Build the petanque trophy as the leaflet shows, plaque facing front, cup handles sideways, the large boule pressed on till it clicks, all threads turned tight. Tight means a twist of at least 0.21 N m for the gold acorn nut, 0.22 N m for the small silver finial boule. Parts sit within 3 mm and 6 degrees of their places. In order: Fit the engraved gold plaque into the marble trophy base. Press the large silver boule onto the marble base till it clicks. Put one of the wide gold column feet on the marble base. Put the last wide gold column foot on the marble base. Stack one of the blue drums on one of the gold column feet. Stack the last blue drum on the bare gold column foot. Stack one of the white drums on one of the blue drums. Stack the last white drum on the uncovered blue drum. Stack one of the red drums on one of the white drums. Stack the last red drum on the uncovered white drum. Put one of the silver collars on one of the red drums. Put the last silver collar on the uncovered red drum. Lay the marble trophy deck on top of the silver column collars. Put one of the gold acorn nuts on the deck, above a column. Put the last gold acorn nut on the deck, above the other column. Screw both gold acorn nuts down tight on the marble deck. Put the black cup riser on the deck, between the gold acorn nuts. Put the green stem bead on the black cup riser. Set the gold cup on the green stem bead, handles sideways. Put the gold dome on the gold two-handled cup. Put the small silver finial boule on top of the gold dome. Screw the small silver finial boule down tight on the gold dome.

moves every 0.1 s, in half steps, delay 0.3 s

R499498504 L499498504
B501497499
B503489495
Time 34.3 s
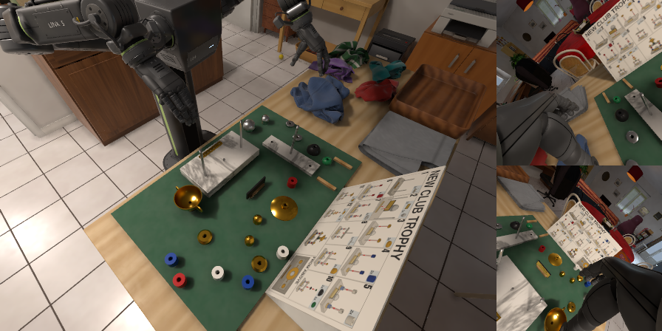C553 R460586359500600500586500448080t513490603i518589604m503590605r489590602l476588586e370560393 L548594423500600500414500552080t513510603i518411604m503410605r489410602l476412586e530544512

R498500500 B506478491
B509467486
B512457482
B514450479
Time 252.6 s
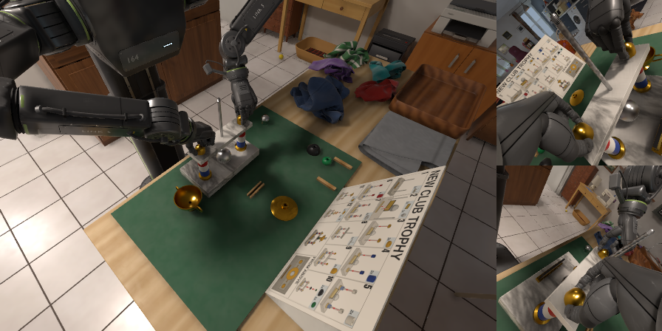C553 R468619359499600499558501582012t514522604i514557605m506537555r492533550l482534545e395544315 L496619391500600501465499594011t514476604i513442605m505464555r492466550l482467545e527533459

R498498500500552500500e530428528 L500498502498552500500t500486496i502515496r499499499l500499499e499496520
R496498503502550500500t500518494i502484495m500501499r500501499 L500498502498552500500t499492498i500509498m500499499e495486507
R496500503502548500500 L498498500500550500500t500495498i501507498r500499499e493474497
R498500502502550500500t500514496i502486496 L498498500500550500500t499494499i501510498r500499499
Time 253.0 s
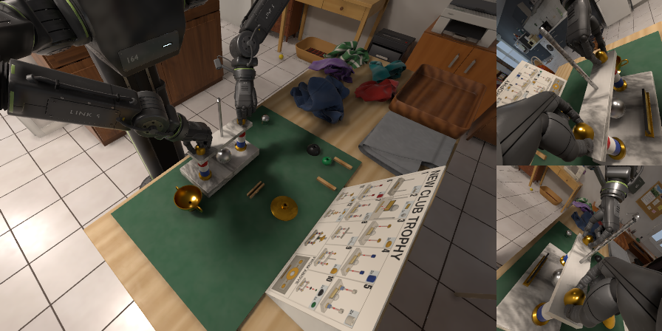C553 R468619359500600499581500559012t515522604i513557605m506537553r492534548l482535543e396533317 L496619391500600501497499600011t513476604i513443605m505463553r492466548l482466544e529536468

R500498500500552498500t501508498i501492498r499501499e460582473 L498498500500550500500t499492498i502512497r500499499e476436457
R500498498500552498500t502510497i501490497e467582478 L500498500500548500500t499493498i501509498e480450462
R500498498498556498500t502514496i501487496 L502498498498552498500t500493498i502507498
R500498498498574500500t503516496i502485496r500501500 L502498498498570498500e526590527
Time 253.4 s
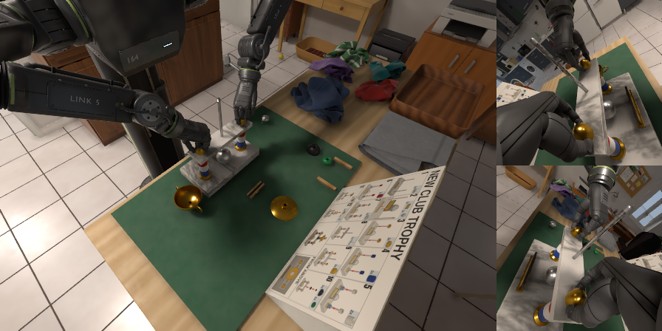C553 R468620359499600501593501536012t512523604i513557605m506538553r492535547l482535543e394534317 L496619391500600501525499597012t513477604i513443605m505462552r492465547l482465543e528533469

R500498498500594500500t502517495i503482495 L500498500498592500500t499492498i501508498
R500498500500614500500t501516495e561544503 L498496502500616502500t498489498i501509498
R500500500500632498500e605512515 L499496504501634504500t498487497i501511497
R500500502500644498500i501482494e656448542 L496496503501646506500t498486496i501514496
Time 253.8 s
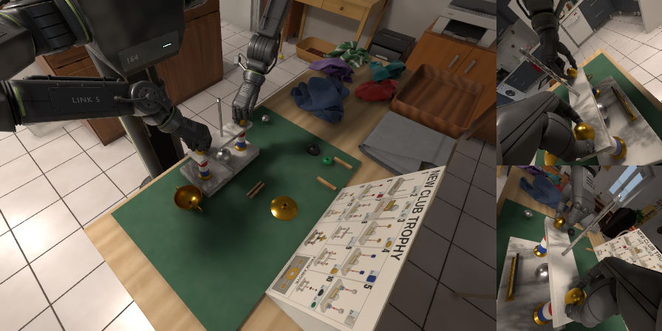C553 R468619359499600500600501504011t514524604i513558605m506538553r491536547l482535543e390545314 L496619390502600501553498585013t514478604i514444605m505462552r492464547l482465543e528531466

R500500502498650498500e690384584 L496496501501652506500t499485495i502516495e496544400
R498498498496628499500e670372601 L496496501499630506500t499484494i503518494
R495496497494586501500 L496496501499588504500
R493496495494546501500
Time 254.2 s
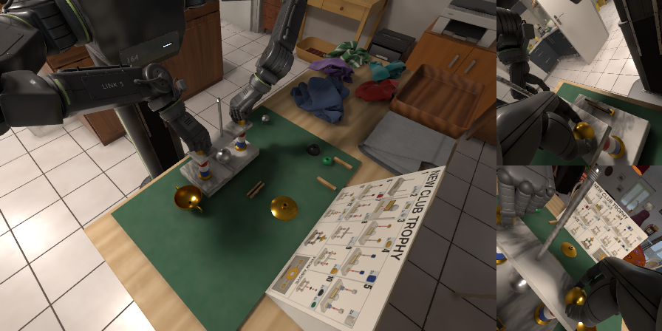C553 R468620359499600503580502440011t512524604i514557605m506538553r491536547l482535543e403548316 L496619391502600501595498532011t514477604i512443605m505462552r492464547l482465543e531548465

R493496497
Rt502510497i500489497 Lt500489498i501512497
Rt502513496i500488496 Lt499494499i500507499
Rt502515495i501486495
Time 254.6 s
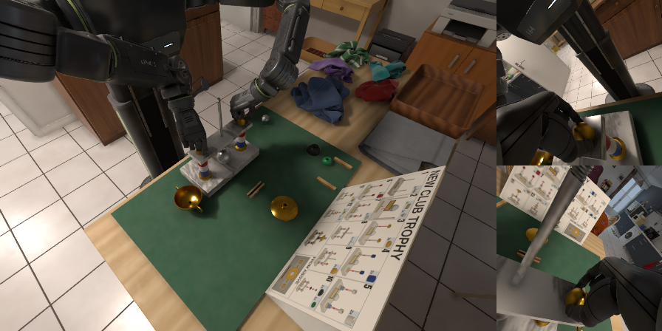C553 R469620359500600501544500410011t513523604i514557605m506538553r491536547l482535543e423533328 L497619391499600500599501486011t512477604i514444605m505462552r492464547l482465543e530551453

R496498499500496500500t500508498i501493498e501490504 L496496501502498498500t500496499i501503499
R496498501500492500500t499500500i501500500e499482504 L496498501500492500500t500499500i501500500
R496498501500464500500t499499500i501501500e487466506 L496498501500464500500t500500499i500499500
R496498501500424500500t499498500i501501500 L496498503500422500500t500501500i500499500e508486555
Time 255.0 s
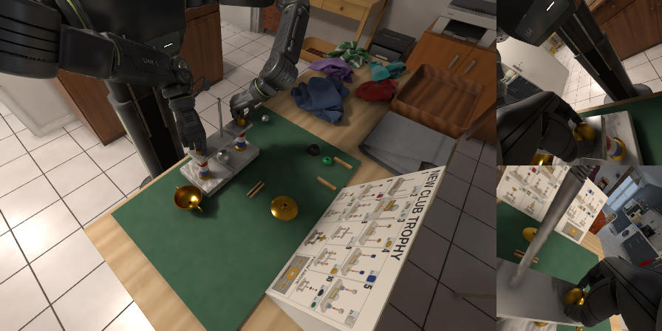C553 R469620359500600500543500410011t515523604i513557605m506538553r491536547l482535543e424532329 L496619391499600500599500484013t512478604i513443605m505462552r492464547l482465543e530551453

R496498501500386502500i500502500e397506446 L498498502500386498500t500501500i500498500
R494498501500362502500t499498500i500503500e353548420 L498498502500362500500t500502500i500497500
R494498499500360498500t499497500e341570420 L498496500498362500500t500505500i499495500m500501504r500500502l500500502e500460585
R495498497499374496500t499496500m500500501r500499501l500499501e360566441 L496496499498376502500i499495500m500501505r500501503l500501503e497460563
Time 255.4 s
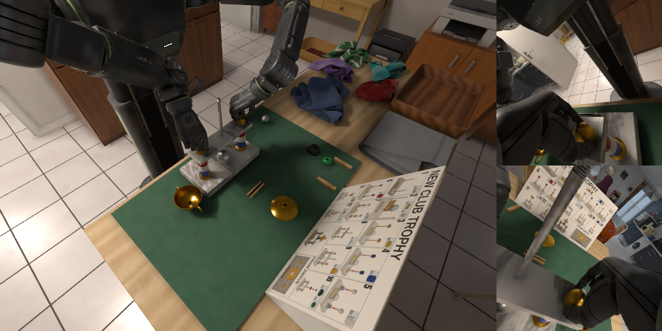C553 R469620359500600500562500421015t515520604i514558605m506538553r491536547l482535543e423528329 L496619391500600500600500507016t512480604i514442605m505462552r492464547l482465543e531551456

R497498496499390494500i499501500m500499504r500498503l500499503e392548463 L496496501496392503500t500503500i499497500m500500505r500502504l500501505
R498498498499404496500t499498500i499502500m500500505r500497504l501498503e424528480 L496496503496406503500i499500500m500500505r500501505l500501504e487436510
R500498500501420496500m500500505r500499505l501499504e454510490 L494496503497422505500i500501500m500500504r500500503e488456504
R500498500501434496500m500500505e478494499 L492496503499438504500m500501504r500499503e498494512
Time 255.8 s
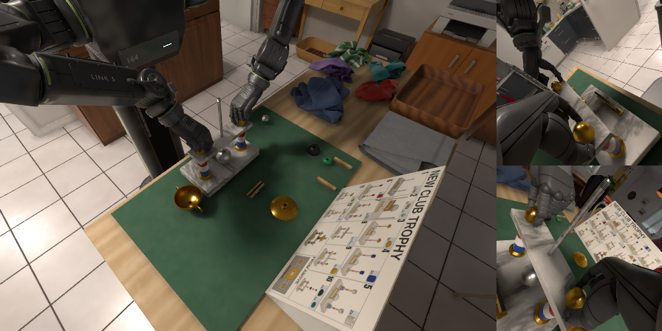C553 R468620359498600500598502480020t514517604i514561605m506538553r492536548l482535543e402535318 L497619391502600502571498570022t512484604i513436606m505463556r492465550l482466545e531544469

R500496500502444498500r500500502 L492496501498446502500r500500502l500500501e505530520
R500496502502450498500m500499503r500500502l500500501 L496498501498450500500e510552527
R501498504502452500500l500500501e545426530 L500498500498450500500e510562527
R500498500500454498500r500500502l500500501e542438528 L502498502498450500500l501500501
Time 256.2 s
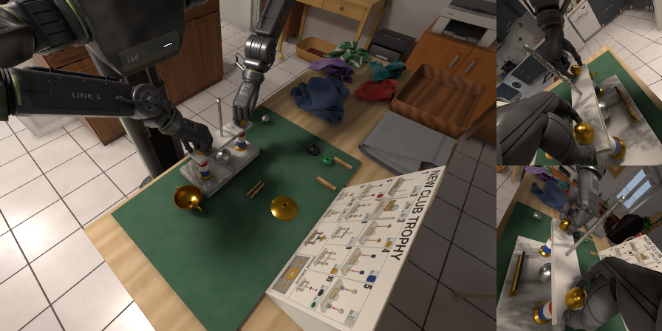C553 R468620359499600500597501523021t513516604i513563605m506537560r492534553l482533547e393538316 L496619391500600501537499593022t512485604i513437606m505463562r492465554l482467548e529537471

R504498497498448498500l500500501e515492504 L500498502498446500500r500500501
R504498497500440498500l500500501 L500498500500438498500
R500498500500432498500l500500501 L498498498498432498500
R494496503504426499500 L497498496498426498500
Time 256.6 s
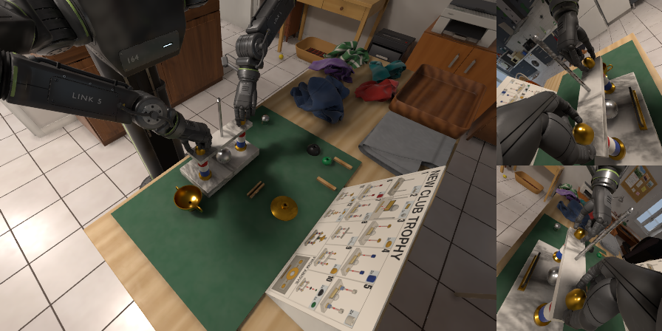C553 R468620359499600500588501547021t513516604i513563605m506536562r492534555l482533549e397530319 L496619391500600501511499599022t512485604i513437606m505464562r492466555l482467550e531545475

R494496501504410499500 L498498498498410500500e502524443
R496498503502386500500 L498500500500388500500e498496399
R499498504502366500500 L494500501500368502500e478438344
R499498504504354497500e595542517 L496500501500356498500e441370298
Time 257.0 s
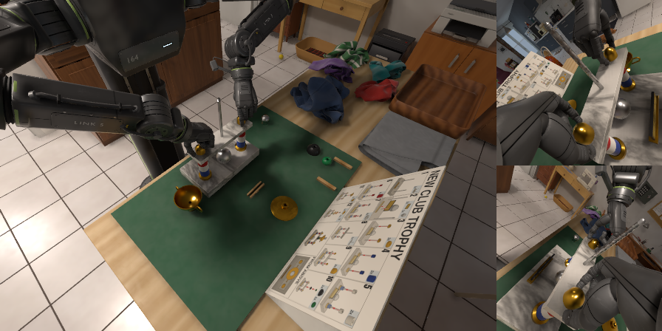C553 R468620358499600499566501575021t513516604i513563605m506536562r492534555l482533550e395539316 L496619391500600501475499597022t512485604i513437606m505464562r492466556l482467550e532551473

R499496504504372499500 L502496502499372494500e421356313
R498496502504408499500 L507494503501406492500e426386365
R498496502502446500500 L507494505501444492500
hold
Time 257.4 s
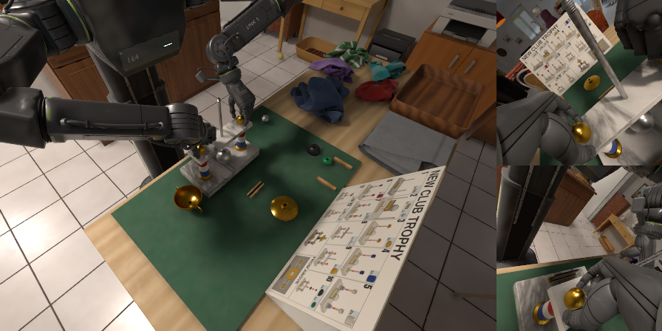C553 R468620358499600499504501600021t513516604i513563605m506536562r492534555l482533550e402550315 L495620390496600500420497560022t512485604i513437605m505464562r492466556l482467550e530546454

hold
R501500504
L500498502
hold
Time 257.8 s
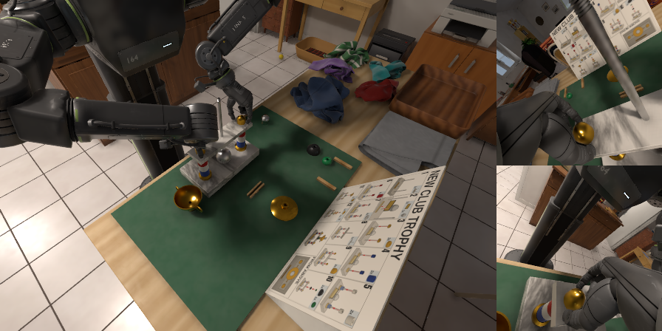C553 R468619358500600501473499596021t513516604i513563605m506536562r492534555l482533550e410551318 L496619391500600500405500532022t512485604i513437606m505464562r492466556l482467550e521532438

Ri500501500 Li500501500
Rt500506500i500495500 Lt501494500i500507500e496492499
R498498502500502500500t500510500i500490501 L498500502500502500500t501489500i500506500e493486497
R498498500500504500500t500504500i500497500 L498500502500504502500t500490500i499506500e492484497
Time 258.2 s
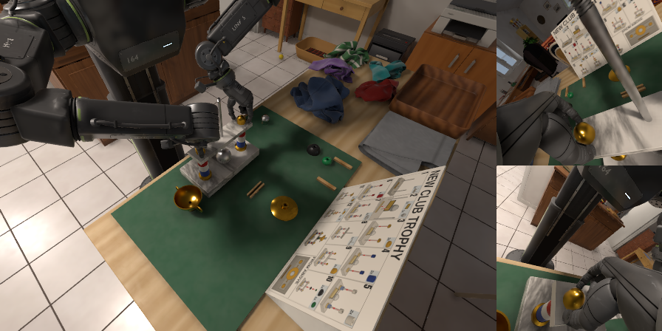C553 R468619359500600501472499596021t513516604i513563605m506536562r492534555l482533550e411551318 L496619391500600500405500531022t512485604i513437606m505464562r492466556l482467550e520531437

R498498500500506500500t500509498i501493498m500500498r500500498l500500499 L498500502500506502500t500496500i500501500
R498500502500512500500t501516495i502486495m500500497l501500498 L498498502500510500500t500497499i501508498r500500499
R498500502500518500500t501517495i502484495r500500497 L498498502500518500500t501490497i502515496m500500498r500500497l500500498
R498498502498548500500t502518495i503482495m500500497l501500498e466490491 L498498502500546500500t501483494i503521493m500500497
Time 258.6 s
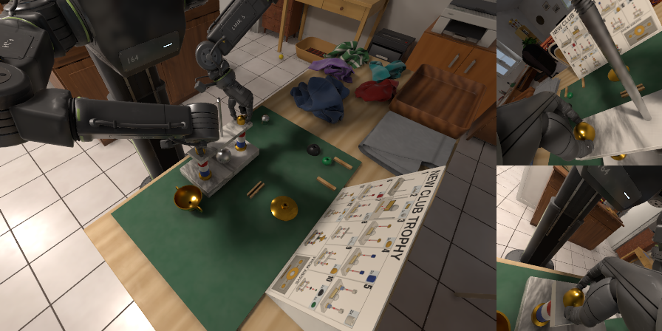C553 R468619358500600501473499596014t513521605i513558605m506536562r492534555l482533550e411551318 L496619391500600500405500532013t513478605i512441606m505464562r492466556l482467550e519530437

R498498502498586500500r500500498l500500498 L498498502500586500500t501482494l500500498
R498498502498620500500i502483495m500500497r500500498l500500498e417470484 L496498503500620502500t501481494i503521493m500500497r500500498l500500498e554526626
R496498503500640500500t503518494r500500498l500500498 L496498503500642500500r500500498e566558664
R498500502502636498500e426454494 L497498505498636500500m500500497r500500498l501500498e555570660
